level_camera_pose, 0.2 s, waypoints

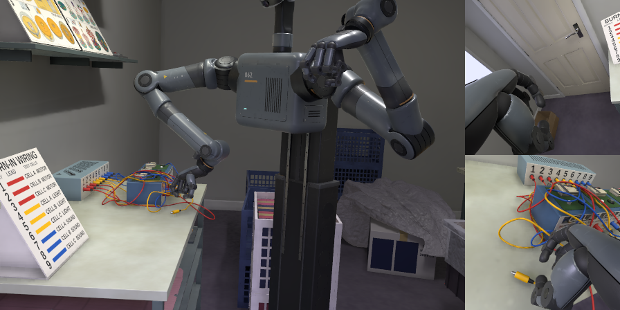R -167 436 1707, -19 94 -28, -74 5 67, 10, tips 18 28 107, 26 65 109, 6 44 75, -13 40 67. L 191 9 1060, -17 98 -11, 80 20 56, 10, tips 18 -28 107, 26 -65 109, 6 -44 75, -13 -40 67. Base. Camera 1307, 1 16 99, 100 -4 0
R458609677481594472426505567010t500500500i500500500m500500500r500500500 L548502515483598489580520556010t500500500i500500500m500500500r500500500 B500500500

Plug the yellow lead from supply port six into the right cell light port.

R459614677477594474437506577010i500500499r500500501 L548502515484598489580520556010t500500499i500499500r500499500
